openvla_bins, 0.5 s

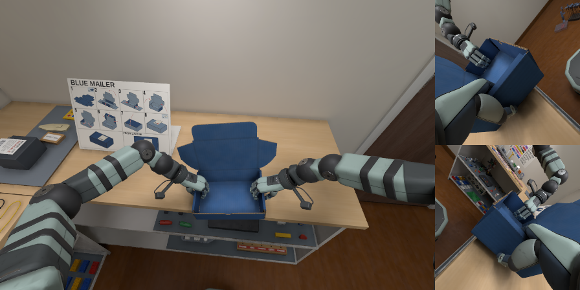R 154 183 696, -6 66 75, -99 -14 5, 14, tips 12 29 103, 18 54 105, 4 56 104, -11 57 102. L -70 185 735, 5 67 74, -100 -2 8, 4, tips 13 -33 103, 18 -49 105, 3 -49 105, -10 -50 101. Base. Head 6 49. Camera 1510, 0 -66 -75

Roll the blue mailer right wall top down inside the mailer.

128 124 124 128 128 128 28 128 128 128 128 128 128 128 127 128 128 127 127 128 128 128 128 128 128 0 128 128 128 128 128 128 128 128 128 128 128 128 128 128 128 128 128
